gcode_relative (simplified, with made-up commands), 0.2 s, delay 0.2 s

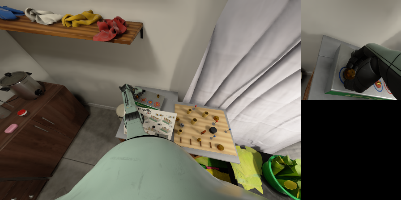R 791 107 877, 1 0 -100, 73 -68 1, 35, tips 16 26 149, 31 81 150, 8 80 150, -14 52 67. Base. Camera 104 30 1727, 60 -6 -80, -7 -100 2

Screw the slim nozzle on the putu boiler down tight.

G91 G1 X0.0 Y0.0 Z0.0 A0.2 B0.0 C12.2 S46.6
M100 (thumb) 1.1 0.6 0.0
M100 (index) 0.0 1.7 0.0
M100 (middle) 0.0 2.2 0.0
M100 (ring) 0.0 -1.0 3.0
